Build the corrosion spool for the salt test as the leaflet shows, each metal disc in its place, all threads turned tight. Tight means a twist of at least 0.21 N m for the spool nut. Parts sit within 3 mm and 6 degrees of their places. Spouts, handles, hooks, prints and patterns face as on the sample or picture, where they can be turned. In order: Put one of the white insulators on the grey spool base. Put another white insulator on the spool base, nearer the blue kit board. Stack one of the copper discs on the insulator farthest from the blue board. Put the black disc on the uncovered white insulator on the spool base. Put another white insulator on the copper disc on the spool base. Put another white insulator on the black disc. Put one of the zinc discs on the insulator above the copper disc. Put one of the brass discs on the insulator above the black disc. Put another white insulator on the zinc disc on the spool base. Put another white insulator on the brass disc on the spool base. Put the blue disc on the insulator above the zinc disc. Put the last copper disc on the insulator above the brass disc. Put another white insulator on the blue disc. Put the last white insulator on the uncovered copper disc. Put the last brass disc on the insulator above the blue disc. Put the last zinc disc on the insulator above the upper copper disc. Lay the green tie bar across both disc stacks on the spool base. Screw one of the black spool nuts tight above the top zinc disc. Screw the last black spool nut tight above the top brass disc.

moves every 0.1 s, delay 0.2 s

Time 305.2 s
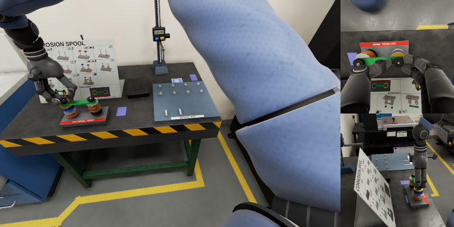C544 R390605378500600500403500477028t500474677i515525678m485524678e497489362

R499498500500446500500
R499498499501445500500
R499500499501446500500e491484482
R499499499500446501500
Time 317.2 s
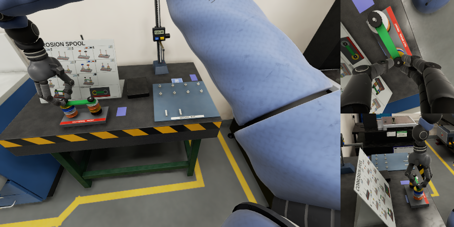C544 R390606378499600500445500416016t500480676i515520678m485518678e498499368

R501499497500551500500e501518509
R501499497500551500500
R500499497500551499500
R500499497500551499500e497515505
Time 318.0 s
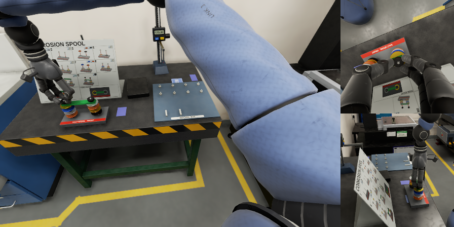C544 R390606378500600500410500544016t500480675i515520678m485518678e499508373

R499499497500543500500e498503500
R499499498500535500500e497489494
R499499498500522500500e498488494
R499499498500510500500
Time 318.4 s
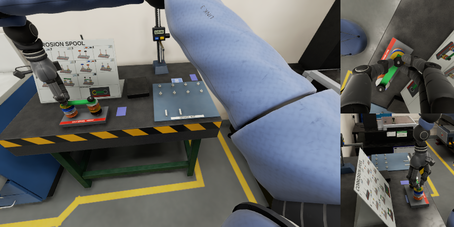C544 R390606377500600500451500587016t500480675i515520678m485518678e498508372

Rt500507498i500492498m500493497
Rt500508497m500492497
hold
R500499498500499500500t500504499i500496499m500496499e499499499
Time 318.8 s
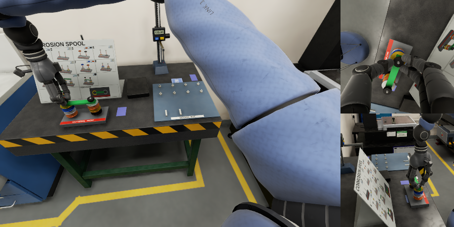C544 R390606377500600500459500591016t500480676i515520678m485518678e498506372

R500499498500498500500t500500499i500500499m500501500e499495497
R499499498500498500500t500498500i500502500m500502500e498496497
R499499498500498500500t500497500i500503500m500503500e498498498
R500499499500491500500t500497500i500503500m500503500
R500499499500481500500
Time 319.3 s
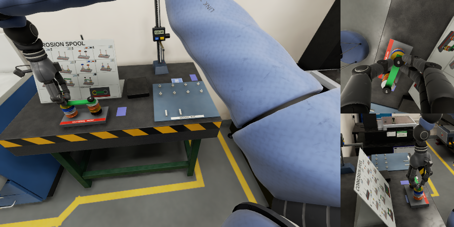C544 R390606377500600500457500590020t500479675i515522678m485520678e498504371

R500499499500468500500t500499500
R500499500500457500500m500501500e498489493
R500498500501450501500
R500498500500448501500e498483490
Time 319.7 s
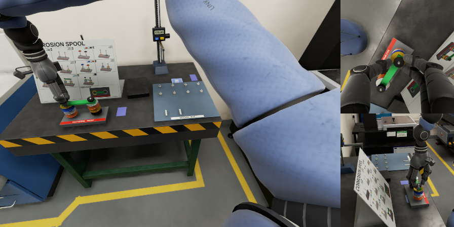C544 R390606377500600499423500564025t500476675i515524678m485522678e498500369

R500498501500448500500m500502500
R500499500500448500500t500499501
R499499500500448500500t500498501e495484487
R499499500501447500500
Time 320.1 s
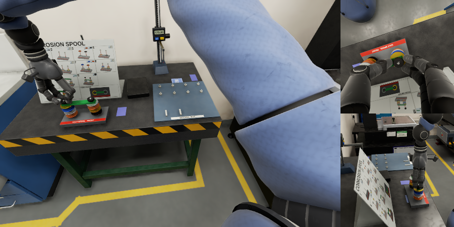C544 R390606378500600499400500504025t500476676i515525678m485523678e498493364

R499498500501446500500e493482484
R499499500500445501500t500499500
R499499500500445501500e493483483
R499499499500445500500
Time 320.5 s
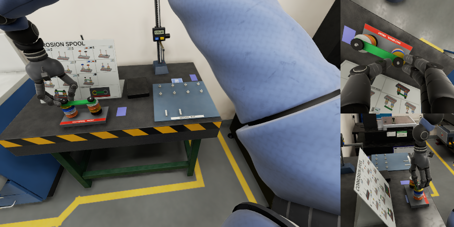C544 R390606378500600500426500433027t500474676i515525678m485524678e496485358

R498498499500445500500
R498498499500446500500e490484481
R498499499500446501500
R499499498500446501500
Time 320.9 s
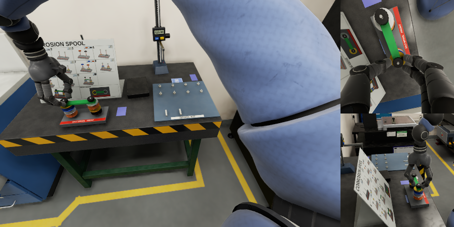C544 R389606378500600499496499400028t500474676i515525678m485525678e492477349

R499499498500445501500e488487477
R499498498501445501500
R499498497501445501500
R499498498500446500500
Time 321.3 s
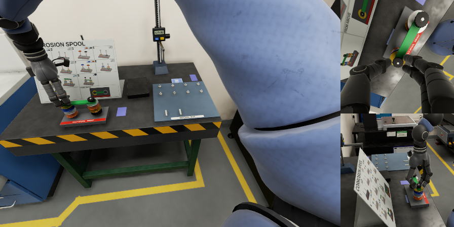C544 R389606378500600499568499427028t500474676i515525678m485525678e488470339

R500499498500447500500
R500499498500448501500
R501499497500450501500
R501499498500450500500e493498492
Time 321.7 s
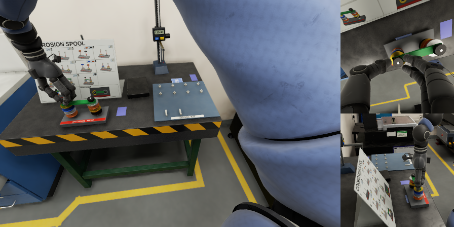C544 R389606378500600500600500496028t500474676i515525678m485525678e484465330

R500499498500451500500e497501500
R500498499500451501500e500502503
R501499498500451501500t500501500i500499500m500498500e500502502
R501498498500457500500t500505500i500495500m500495500e502503505
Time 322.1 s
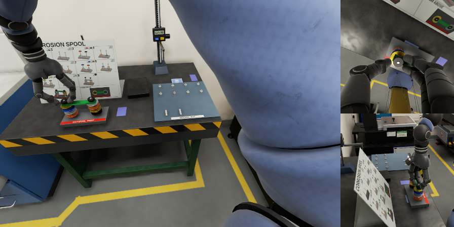C544 R389606377500600500578500563028t500474676i515525678m485525678e482464327

R501498498500466500500e503505509
R500499499500479500500t500504500i500495500m500495500e504506511
R500499499500493500500t500504500i500501500m500495500
Rt500499500i500501500m500495500e502506510
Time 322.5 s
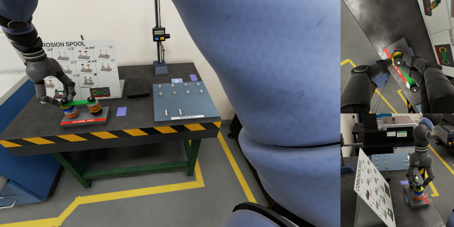C544 R390606377500600500531501595021t500478676i515522678m485520678e484465329

R500499499500503500500t500503499i500496499m500498499e503507512
R500500499500510500500t500507497i500492497m500495497e507511519
R499500499500520500500t500509497m500495497e510517527
R499499499500534500500t500507498i500494498e511520530
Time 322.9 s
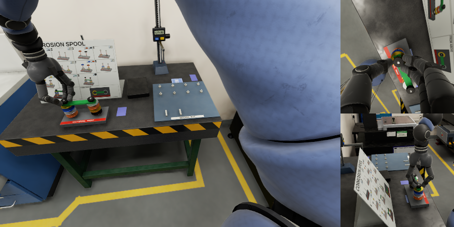C544 R389606377499600499532501595019t500478676i515521678m485519678e486467334

R499499499500546499500t500507497i500494498m500494498
R499499500500553499500t500509497i500493498m500493498
R499499500501554499500t500510496i500492498m500492497
R499499500501554499500
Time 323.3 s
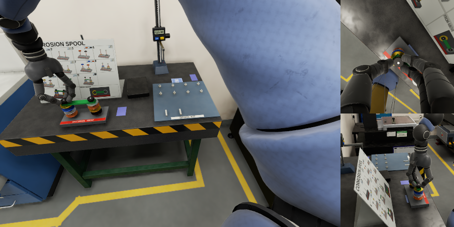C544 R389606377499600499575501566017t500480676i515520677m485518677e491473345

R499499500500554500500
R499499500500554500500
R500499500500554499500
R500499500500554499500
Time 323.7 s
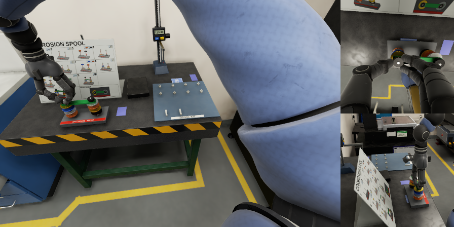C544 R389606378499600500600501493016t500480676i515520678m485518677e494481354

R500499500500554500500e502521517
R501499500500551500500
R501499499500547499500e499514509
R501499499500546499500
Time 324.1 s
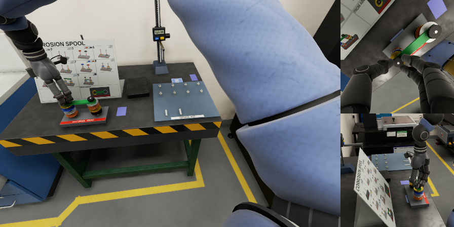C544 R389606378499600500566501425016t500480676i515520678m485518677e496490361

R501499499500548499500e500516509
R501499499500552500500
R501499499500553500500
R501499498500552500500e501519511
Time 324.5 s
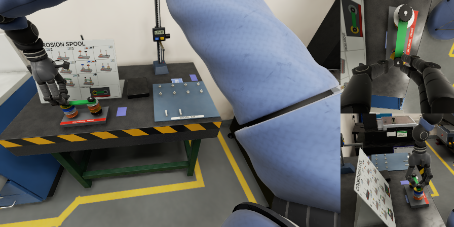C544 R389606379500600500503500400016t500480676i515519678m485518677e497495366

R501499498499552500500
R501499498500551500500
R501500498500551499500e498519508
R501501497500551499500e497516506
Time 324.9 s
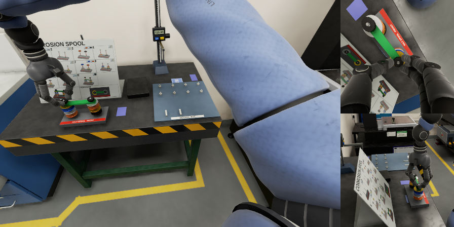C544 R390606378499600500433499426016t500480676i515519678m485518677e499503370

R500501497500543500500e498504501
R500501497500532500500e498492495
R500500498500518500500
Re497498498
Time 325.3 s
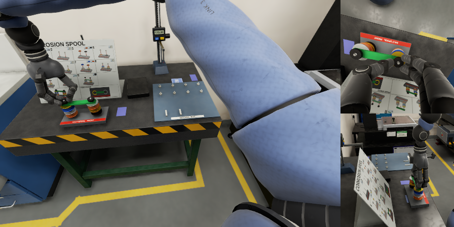C544 R390606378499600500402499482016t500481676i515519678m485518677e499504371

hold
R500500498500500500500
hold
hold
